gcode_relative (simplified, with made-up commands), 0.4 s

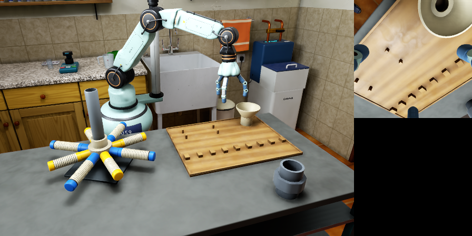R 431 415 176, 11 2 -99, 97 23 11, 125, tips 0 -70 147, 61 35 147, -62 36 147. Base. Camera 1371 -152 594, -85 29 -44, 33 94 -2

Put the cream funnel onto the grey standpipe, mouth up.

G91 G1 X-11.6 Y90.6 Z-31.8 A0.3 B-1.0 C9.8 S125.2
